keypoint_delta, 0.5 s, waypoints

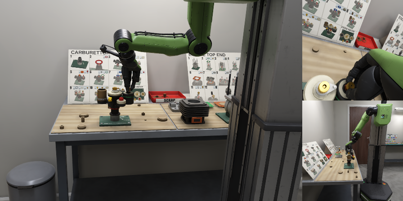R -85 265 1122, -3 100 -3, 34 4 94, 8, tips 13 35 124, 24 58 125, 6 56 123, -10 42 56. Base. Camera 414, 1 27 96, 100 -4 0

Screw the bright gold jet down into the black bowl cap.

R496502504506500488504501506t500496500i500504500m500505500r500499500 B500500500
